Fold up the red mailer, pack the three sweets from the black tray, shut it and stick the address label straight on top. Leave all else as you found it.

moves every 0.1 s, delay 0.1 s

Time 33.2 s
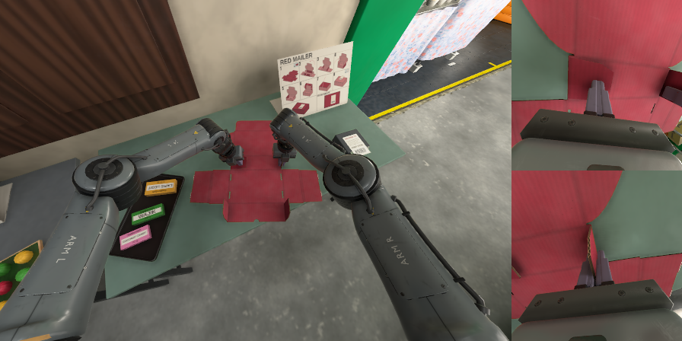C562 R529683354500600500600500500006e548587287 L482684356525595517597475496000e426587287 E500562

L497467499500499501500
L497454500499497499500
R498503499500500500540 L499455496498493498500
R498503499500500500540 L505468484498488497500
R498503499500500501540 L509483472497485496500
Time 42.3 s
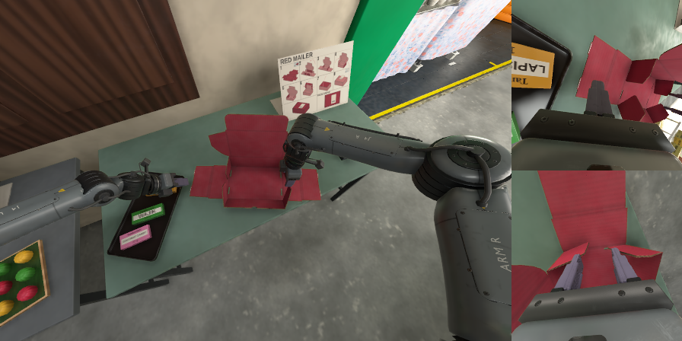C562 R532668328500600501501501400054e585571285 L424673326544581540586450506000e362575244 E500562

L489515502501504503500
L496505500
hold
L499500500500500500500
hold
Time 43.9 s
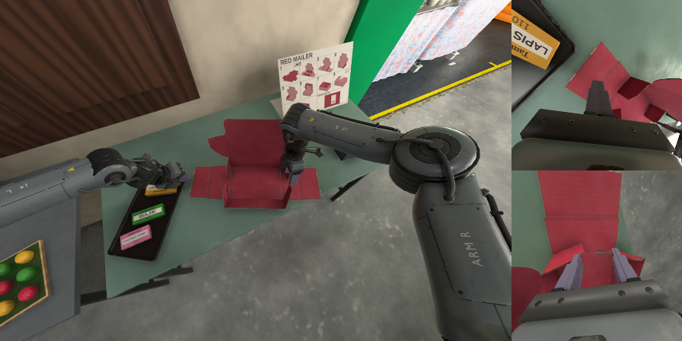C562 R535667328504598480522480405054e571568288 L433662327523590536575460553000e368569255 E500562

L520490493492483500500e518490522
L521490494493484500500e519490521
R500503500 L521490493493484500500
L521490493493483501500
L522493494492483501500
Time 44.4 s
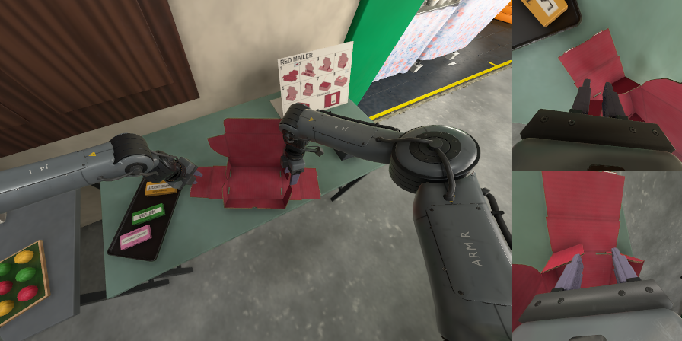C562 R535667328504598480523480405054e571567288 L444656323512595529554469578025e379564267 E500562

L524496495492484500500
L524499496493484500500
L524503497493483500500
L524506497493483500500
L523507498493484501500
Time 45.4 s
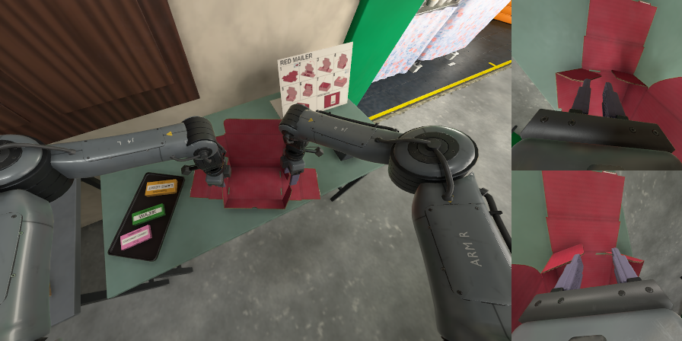C562 R535668328504598480523480405054e571568288 L467659321500600508503492600025e405566283 E500562

hold
hold
hold
R501503501499494500500 L499506498500499500500
R503503501499488500500 L499511496
R503503502500486500500 L499511497
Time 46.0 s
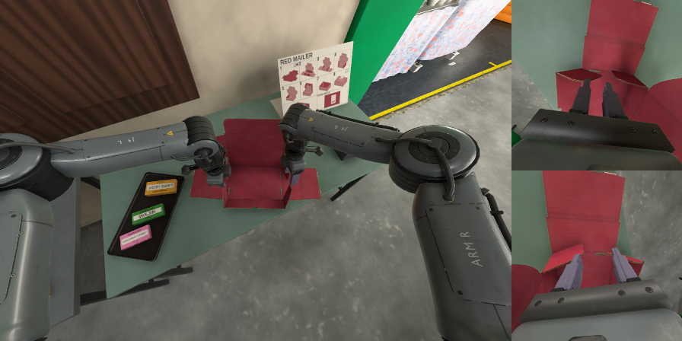C562 R535667329505598480528479406054e570567288 L466660320500600508503492600025e405567283 E500562

R503503502500487500500 L500509502
R502503502500492500500 L500506509502500500500
R500503501 L500506513504500500500
L500508515506500500500
L500509517507500500500
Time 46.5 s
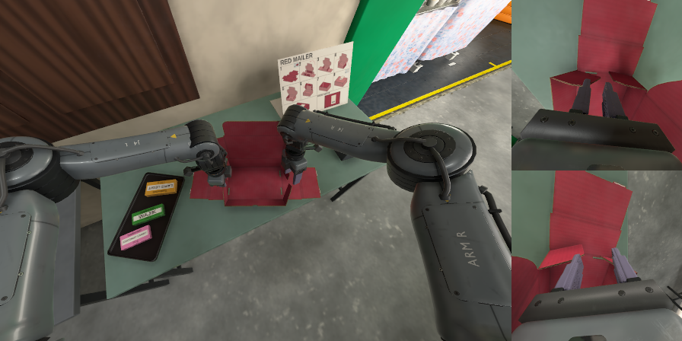C562 R536668329508598481542479411054e569567288 L466663324500599513503487599025e406568284 E500562

L500512518507500500500
L500513517507500500500
L500514514506500499500
L500513512505500499500
L499511507
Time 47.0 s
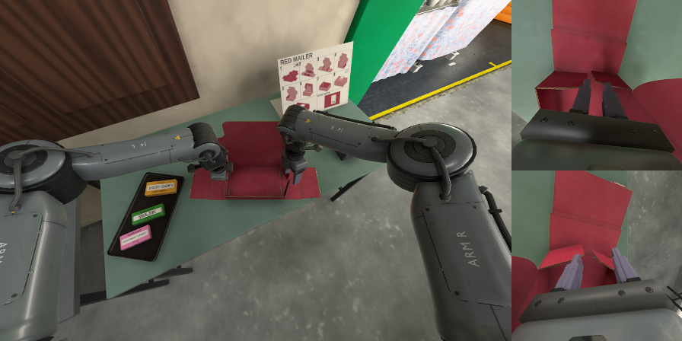C562 R536668329508598481542479411054e569566288 L467668334501597525502475597025e407572284 E500562

L499508503
hold
hold
R499498500502505501500 L500504499
R499494501505511502500
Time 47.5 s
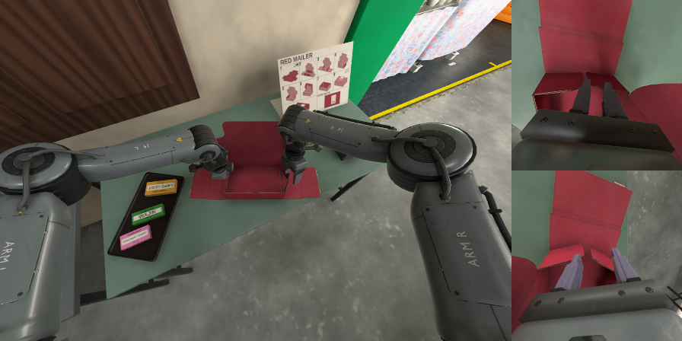C562 R536668329508598481541480411054e571566288 L467669336501597526502474596025e407573284 E500562

R501492503507514502500
R502492503507514501490
R505494503506514501500
R507497504506514501500
R508501504506514501500
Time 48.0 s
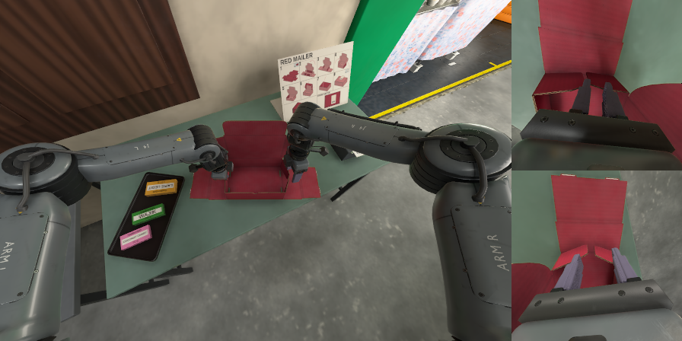C562 R538664331502600492516492402044e582565285 L467669336501596526502474596025e407573284 E500562

R507505504506513501500e515501496
R505516502504509501500
R500525501502504501500
R487520500
R473509500
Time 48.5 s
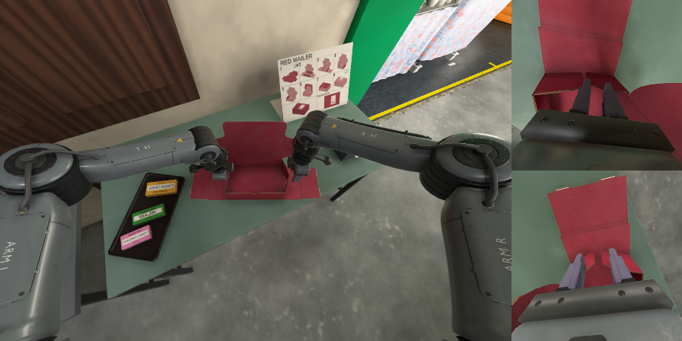C562 R539672332500600500500500400044e584571285 L467670336501596526502474596025e407573284 E500562

R466503499
R469500499
R484493499
R500487500500500500520
R508481500
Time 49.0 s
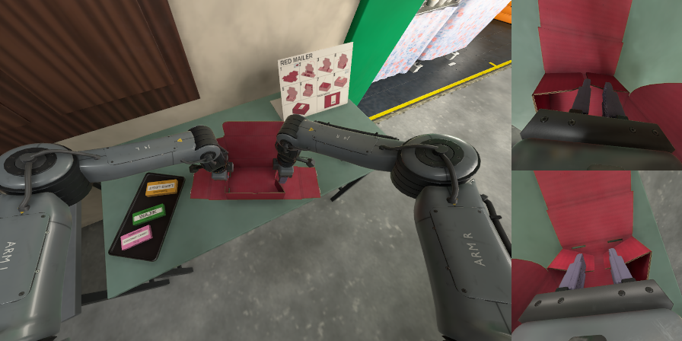C562 R526671332500600500500500400044e577571287 L467670336501596526502474596025e408573284 E500562

R507480500
R502487499e504489499
hold
hold
hold
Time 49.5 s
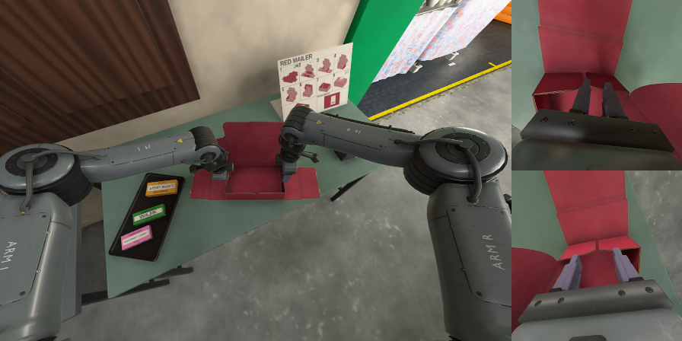C562 R528665333500600500500500400065e578567286 L467671336501596526502474596025e408574284 E500562

hold
hold
R500506499
R500512499
R500513499
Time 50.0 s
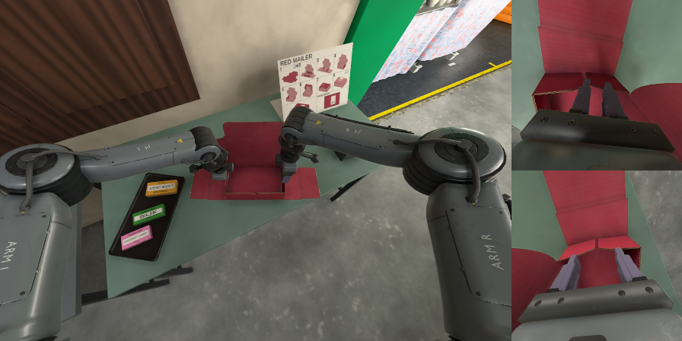C562 R528667332500600500500500400065e578569287 L467671336501596526502474596025e408574284 E500562

R500510499500500500496 L499502498
R500506499 L497490497500501501500
R500506499 L494477495500503501475
L488475496503509500500
L481483496505515501500
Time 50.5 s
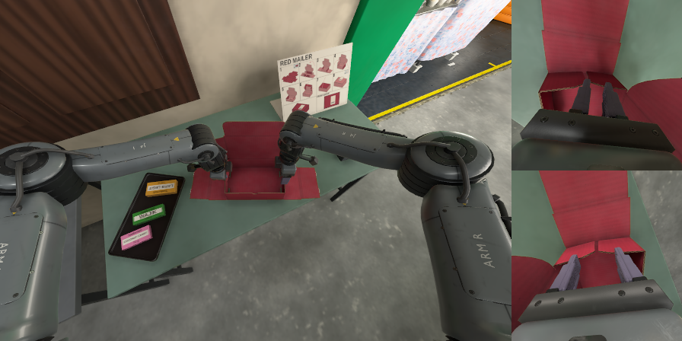C562 R528670333500600500500500400062e577570287 L465664335501596527506473596025e402570282 E500562

L477492496505517502500
L476499496505518501500
L475502496506518501500
L474504496506518501500e470498479
L475504496506518501500
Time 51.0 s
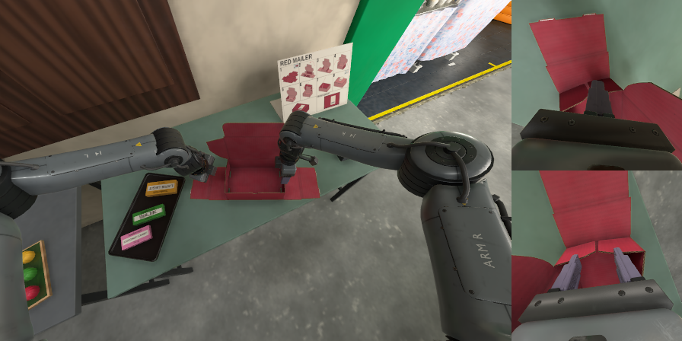C562 R528670333500600500500500400061e578570287 L452662333510593536538463585000e385568272 E500562

L475503496506518501500
L475503496506518502500
L476504496505518502500
L475504496505517501500
R500506498500500500493 L475505496506517501500
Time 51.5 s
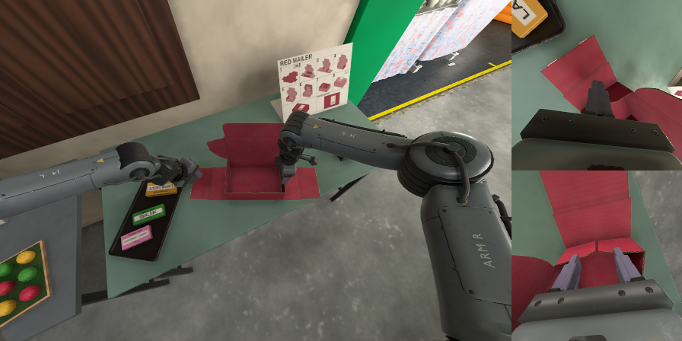C562 R528670333500600500500500400061e577570287 L439664331520589540565457563000e371569259 E500562

L476507496506518501500
L477510497506518501500
R503506498 L479514499506518501500
R506507498 L481517500506518501500
R509507497 L484519502506518502500
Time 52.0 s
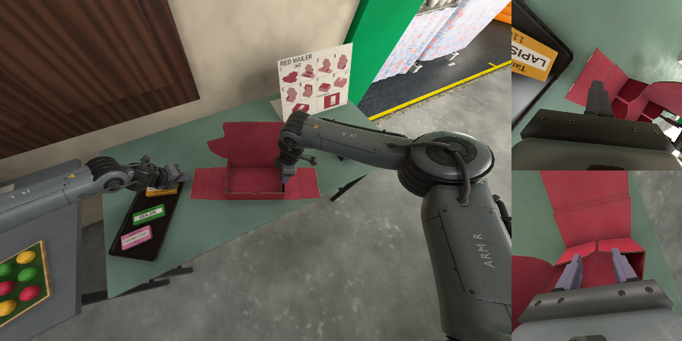C562 R529670333500600501500501400054e579570287 L426669330533585541582453533000e364573249 E500562

R509507497 L486521502506518502500
R507506498 L487520502506517501500
L488518501505515501500
L493511500503509501500
hold
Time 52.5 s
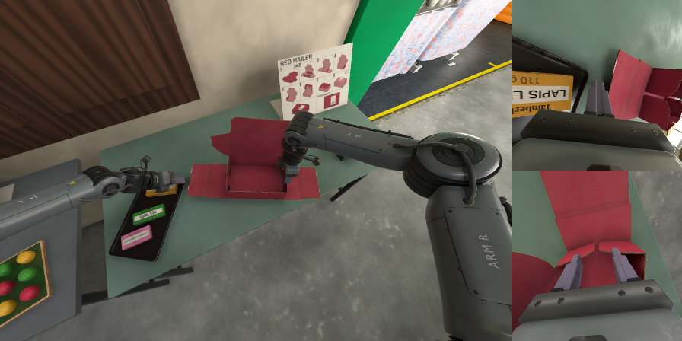C562 R531670333499600501500501400055e580570286 L419680332543582538588453501000e365577249 E500562

hold
L500500500500500500500
hold
L501501499
L506505498
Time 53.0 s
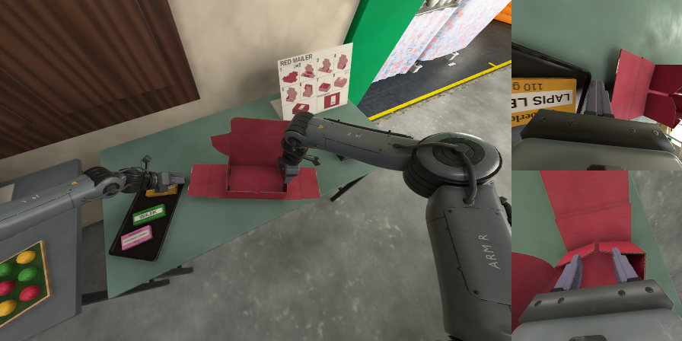C562 R531670333499600501500501400055e580570286 L419680332543582538588453500000e365577250 E500562

L512507498
L516505499
L518501499
L514496500
R501506497 L510489499499500500540
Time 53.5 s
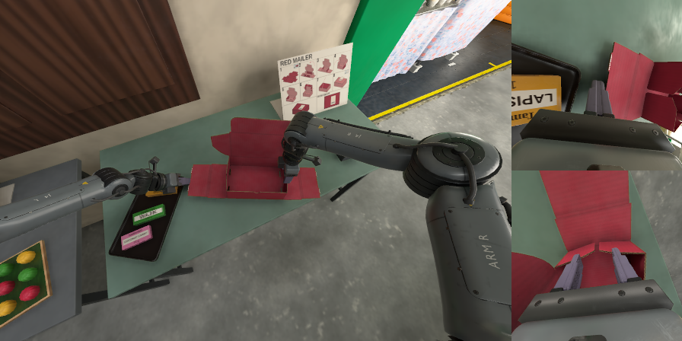C562 R531670333499600501500501400055e580570286 L426681332543582538588453500000e367578252 E500562

R497506497 L512475499499500500540
R493506497 L520463499500500499540
R494506497 L525461500500500500540
L528464500500500500540
L532469500500500500540
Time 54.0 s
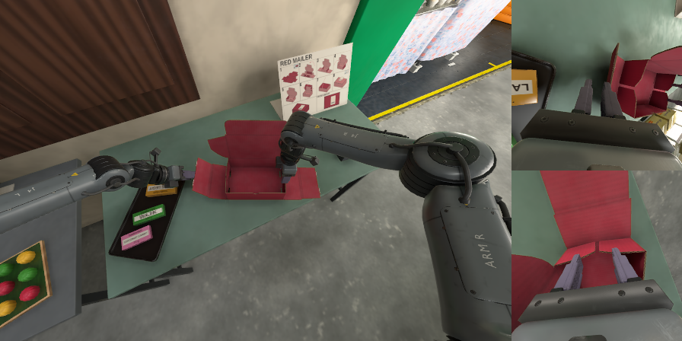C562 R529670333500600501500501400054e578570287 L436664332543582538588453500035e366572252 E500562

L535476499500500500540
L540483499
L543490499e517494522
L545500499500500501500e524496528
L545508499500500504500e531498532
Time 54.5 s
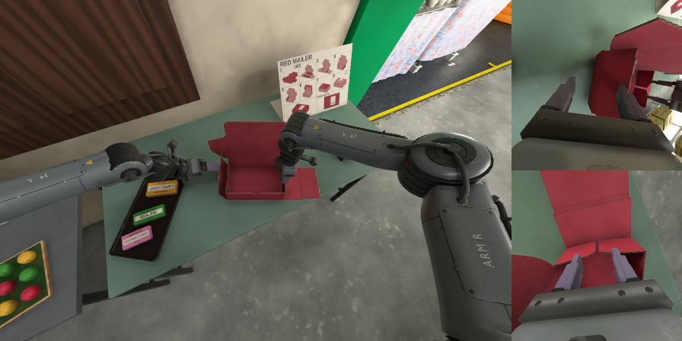C562 R528671333500600501500501400054e578571287 L458657332542582538589454500074e375569262 E500562

L540516499499500507500
L533520499499500509500
L525524499500501511500
L517528499500501514472
L506528499500500517500
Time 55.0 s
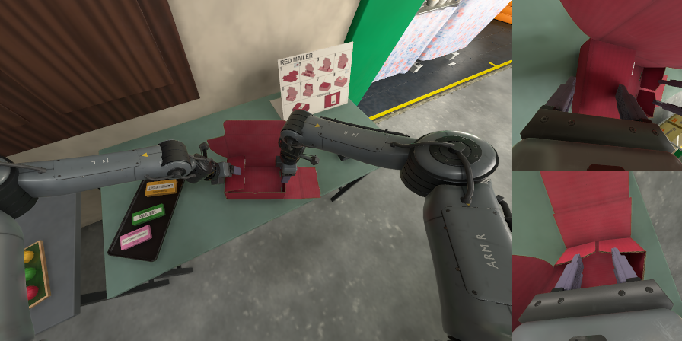C562 R528668333500600501500501400054e578570287 L474666332526589538596472500074e395569279 E500562

L498526500499500518500
L493525502499500519500
L491526504500500519460
L492523504500500518460
L495520502500500516461
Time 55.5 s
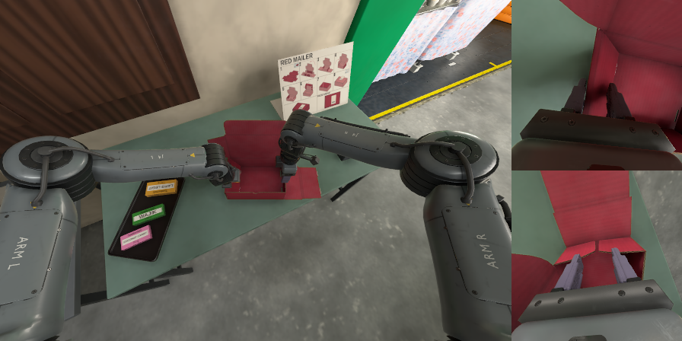C562 R529668333500600501500501400054e579570286 L471678334495593538600505500029e417572287 E500562

L496514500500499511500
L493514497
L491514497499499507500
L489514497
L488514497499499507500
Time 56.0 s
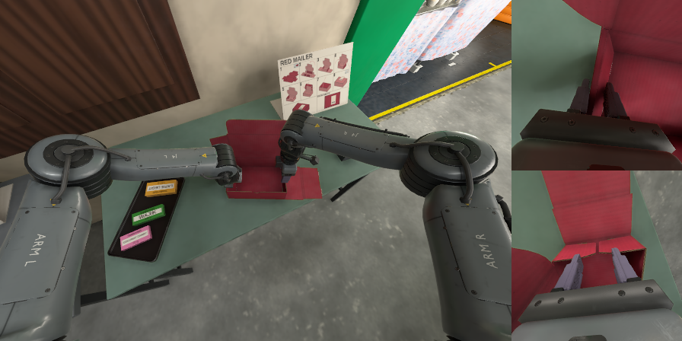C562 R528669333500600501500501400054e578570286 L471678335492592538600509499028e419572287 E500562

L488514497499498507500e513504503
L488514497499498505500
L489514497499499503500
L490514496499499501500
L491514496499498500500
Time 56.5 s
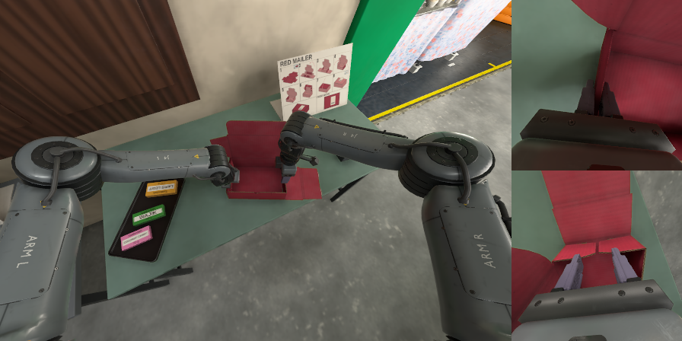C562 R529670333500600501500501400054e578570286 L470679335498592538600503499013e414572286 E500562

L492514496499498498500
L492514497499498497497
L491516497
L491519497500498502500
L491522497501498502500
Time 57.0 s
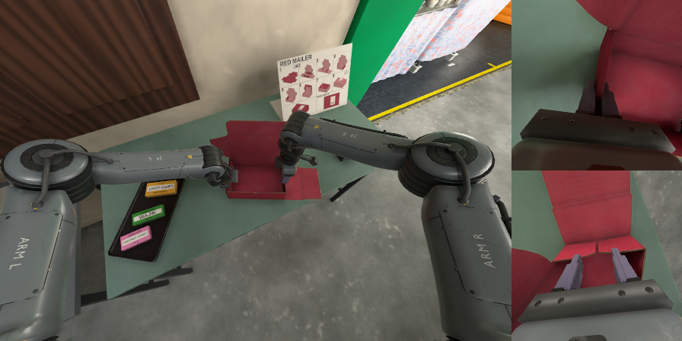C562 R529670333500600501500501400054e578570286 L470679335501592539600499499013e412572286 E500562

L491525497503498501500
L492522497503498501500
L492520496503498501515
hold
L496510497
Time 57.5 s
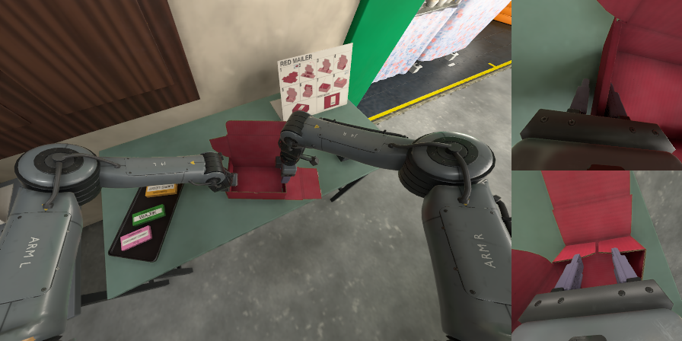C562 R529670333500600501500501400054e578570286 L469684335500590543600500500030e412576286 E500562

hold
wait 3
L497507498
L497505498
L497498498502500500500
L497488497500500500500
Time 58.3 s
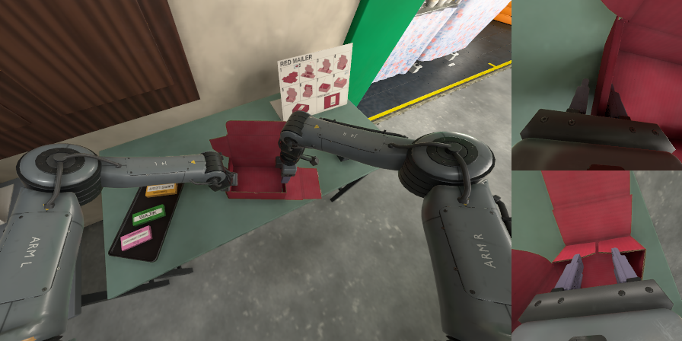C562 R529670333500600501500501400054e578570286 L469684335500591541600500501030e412575286 E500562

L498474493497500502500
L499466489494500504500e504474501
L499470490493500505500
L498478492492500506500
L497481493491499507500
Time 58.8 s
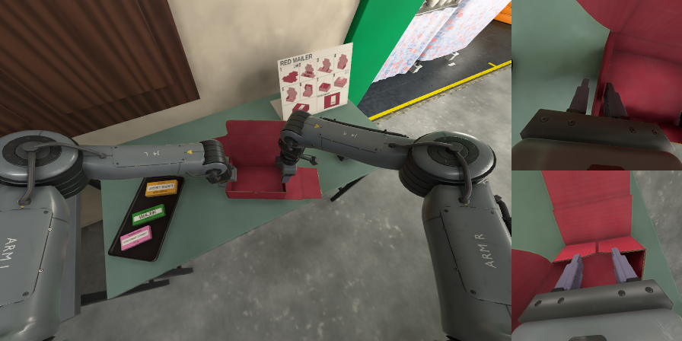C562 R529669333500600501500501400054e578570287 L468669331494594533600506500030e414564286 E500562

L497483493492499507500
L493491495495499504500
L489502497
L491509498
L497513498
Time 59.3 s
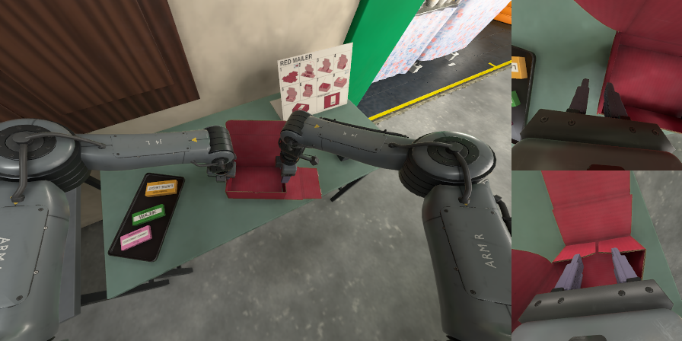C562 R529669333500600501500501400054e578570287 L465664329487596524599514501030e416562286 E500562

L500514499
L500513499
L499513499
hold
hold
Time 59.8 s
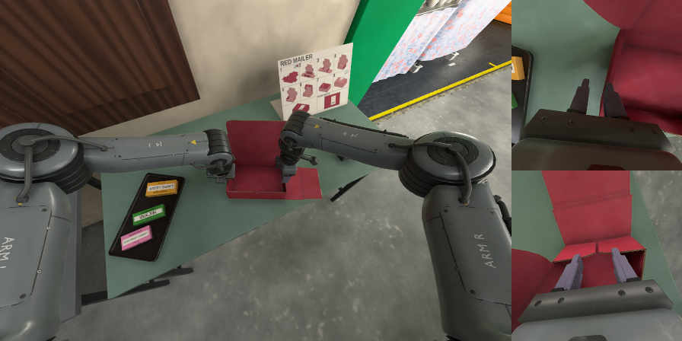C562 R529669333500600501500501400054e578570286 L465667329488596524599513500029e416564286 E500562

R504493494500499500500
R508480493501497500500 L500511499501500502500
R514479495504491501500e522480493 L504501503501502502500
R520486496506486501460e529483490 L509492506501503501505
R523494495507484501460 L516492507504502496500
